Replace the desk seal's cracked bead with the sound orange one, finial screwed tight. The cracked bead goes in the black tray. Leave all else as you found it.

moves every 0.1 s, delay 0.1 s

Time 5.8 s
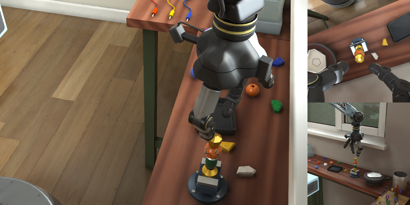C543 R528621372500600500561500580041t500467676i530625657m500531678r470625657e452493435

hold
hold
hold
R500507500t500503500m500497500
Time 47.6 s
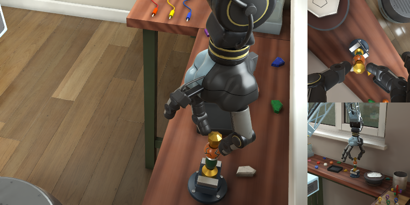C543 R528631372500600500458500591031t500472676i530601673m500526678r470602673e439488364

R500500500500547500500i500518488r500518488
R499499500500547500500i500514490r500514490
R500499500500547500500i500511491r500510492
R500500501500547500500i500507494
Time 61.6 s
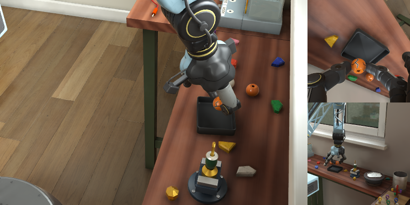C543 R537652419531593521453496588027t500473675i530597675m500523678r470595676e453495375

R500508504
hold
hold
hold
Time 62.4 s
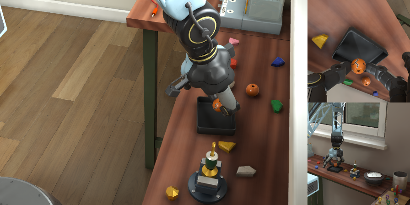C543 R538657422531593521452496588027t500473675i530597675m500523678r470595676e457497378

R499506502
R499505500
R500505500
R500505500
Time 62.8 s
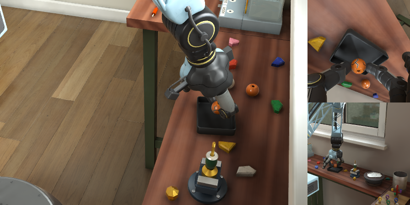C543 R538659422531593521452496588027t500473675i530597675m500523678r470595676e458498379

R500505500
R499505500
R499505500
R500505500
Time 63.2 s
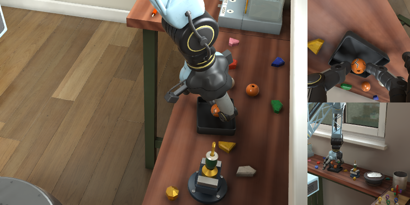C543 R537662423531593521452496588027t500473675i530597675m500523678r470595676e460500379

R501505500
R500505500
R500505500
R500505500
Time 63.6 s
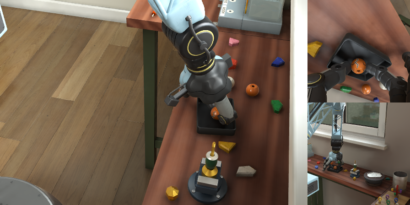C543 R538664423531593521452496588027t500473675i530597675m500523678r470595676e462501380

R500500500
hold
hold
hold
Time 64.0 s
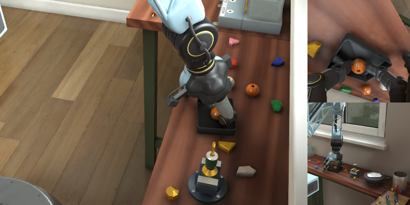C543 R538664423531593521452496588027t500473675i530597675m500523678r470595676e462501380

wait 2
Rt500508498i500499500m500487496
Rt500504499m500494498
Rt500499500i500501500m500500501
Ri500501500m500501500
R500500499t500499500
Rt500499500m500501500
R500500500t500498500m500502500
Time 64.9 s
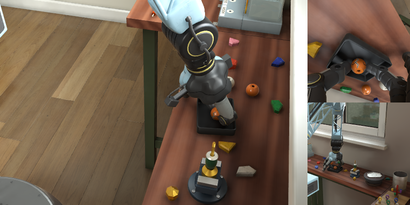C543 R538664423531593521452496588030t500472676i530598675m500525678r470595676e462501380

Rt500495500i500505497m500506500r500505497
Rt500494500i500514491r500517491
Rt500496500i500516490m500504500r500523486
Rt500499500i500516489r500519488
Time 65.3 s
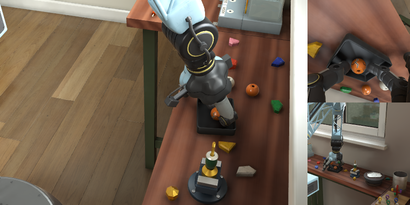C543 R538664423531593521452496588038t500468676i530602673m500530678r470600674e462501380

Ri500514490r500514489
Ri500511491r500509493
Rr500506495
R500499500i500504497r500503497
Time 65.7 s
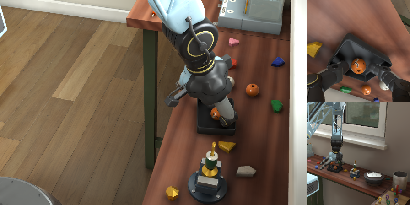C543 R538664423531593521452496588041t500467676i530620660m500531678r470621660e462501380

R499492500
R499483500r500503497
R501475501
R503473503t500499500m500501500r500505496
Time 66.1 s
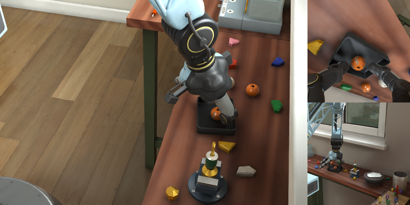C543 R537661423531593521452496588040t500467676i530625657m500531678r470620661e459499379

R506480507500505500500t500497500m500503500r500505496
R508489510500513500500e497489531
R510496514500516499500m500502500r500501499e501491543
R510498514499516499500r500501499e503494547
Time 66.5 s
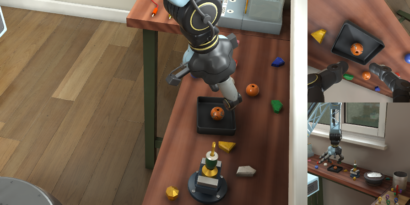C543 R540652426534593518463496593045t500465676i530624657m500533678r470624658e455493389

R510499513499515499500e503496548
R511500514499515499500e502498548
R511500514499515499500e501501548
R512500514499516499500
